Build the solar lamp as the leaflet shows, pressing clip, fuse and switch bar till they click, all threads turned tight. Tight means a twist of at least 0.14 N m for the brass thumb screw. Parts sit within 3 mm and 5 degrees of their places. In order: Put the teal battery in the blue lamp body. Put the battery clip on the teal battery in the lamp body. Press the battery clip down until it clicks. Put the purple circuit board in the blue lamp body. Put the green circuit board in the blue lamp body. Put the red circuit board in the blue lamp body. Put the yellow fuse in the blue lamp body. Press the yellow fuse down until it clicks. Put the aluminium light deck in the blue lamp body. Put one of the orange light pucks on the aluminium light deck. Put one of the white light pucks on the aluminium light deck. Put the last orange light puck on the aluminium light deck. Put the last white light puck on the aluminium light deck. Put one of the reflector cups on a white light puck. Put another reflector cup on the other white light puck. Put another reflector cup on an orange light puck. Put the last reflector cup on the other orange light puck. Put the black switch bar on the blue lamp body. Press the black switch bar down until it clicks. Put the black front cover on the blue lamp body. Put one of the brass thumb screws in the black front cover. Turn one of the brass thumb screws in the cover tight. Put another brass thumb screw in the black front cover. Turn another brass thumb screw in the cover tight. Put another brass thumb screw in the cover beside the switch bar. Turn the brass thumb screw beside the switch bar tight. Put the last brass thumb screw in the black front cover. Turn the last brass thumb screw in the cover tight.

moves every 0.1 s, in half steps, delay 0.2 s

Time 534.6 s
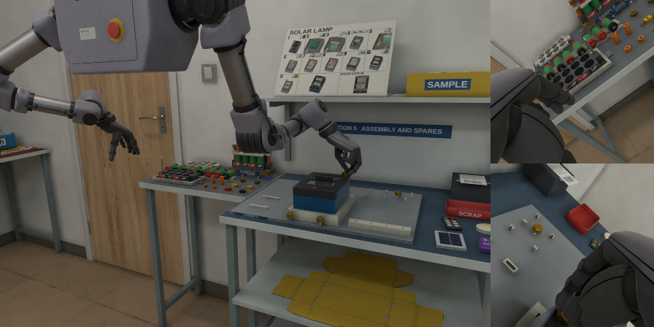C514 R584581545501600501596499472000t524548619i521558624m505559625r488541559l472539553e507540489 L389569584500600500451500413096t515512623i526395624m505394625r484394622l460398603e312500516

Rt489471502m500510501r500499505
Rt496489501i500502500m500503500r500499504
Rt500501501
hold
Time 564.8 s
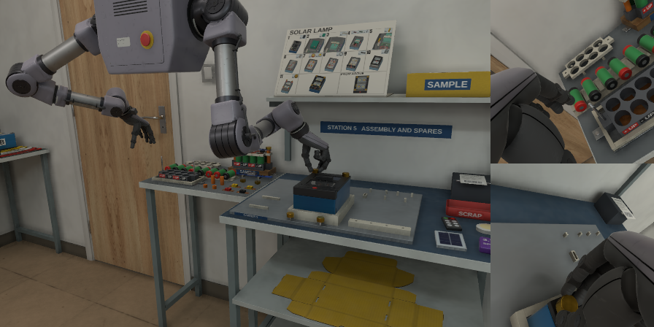C514 R560581557500600501600500498014t515533624i522563625m505562625r488542556l472539551e487544494 L391569640500600500451500413096t515512623i526395624m505394625r484394622l460398603e315500572

R503498499497604501500t500499500i500501500m500501500r500499500l500499500
R501498498497568501500r500499500l500499500
R499500497498520499500i500501500m500501500
R499502497500460500500t500499500i500501500
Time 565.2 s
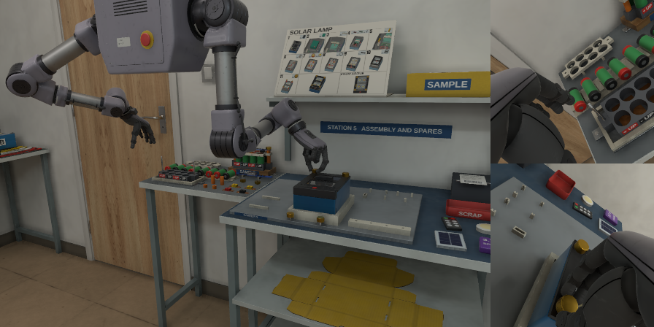C514 R560581557500600500572500431017t514531624i522564625m505563625r488542556l472539551e491547513 L392569640500600500451500413096t515512623i526395624m505394625r484394622l460398603e315500572

R499502497500416500500t500497500i500503500m500503500
R499500497500392500500t500496500i500503500
R499500497500388500500t500497500m500503500r500500501
R501498498501388498500r500499505l500499504
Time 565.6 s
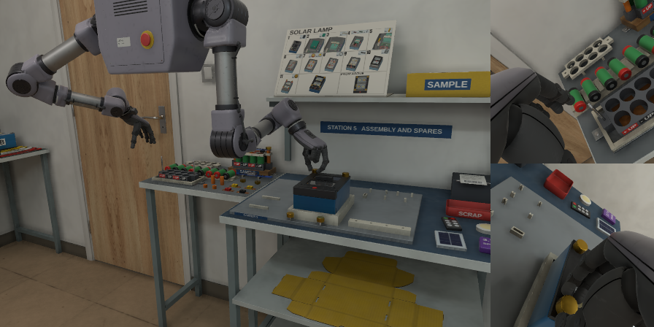C514 R560581557500600500591500458021t515530624i522566625m505565625r488542556l472539551e486546501 L391569640500600500451500413096t515512623i526395624m505394625r484394622l460398603e315500572

R501498498501386498500t500499500r500499506
R499498497500388500500t500499500r500500506l500499505
R498498499502388501500r500499505l500499505
R500498500504388502500t500499501r500499504
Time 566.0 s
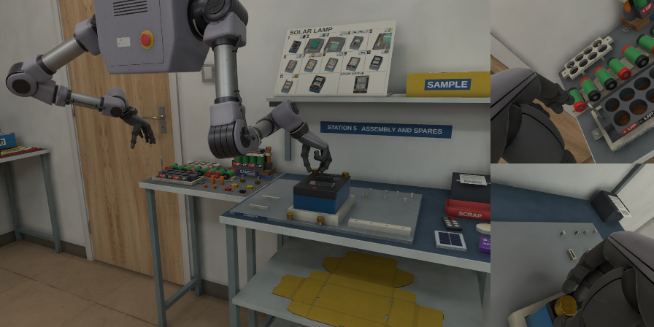C514 R560581557501600499594500534025t515527624i522567625m505568625r489541561l473538555e496537476 L391569640500600500451500413096t515512623i526395624m505394625r484394622l460398603e315499572

R498500499502388501500
R498498499502388501500l500500501
R498498499501390503500r500500501
R502498501501400503500
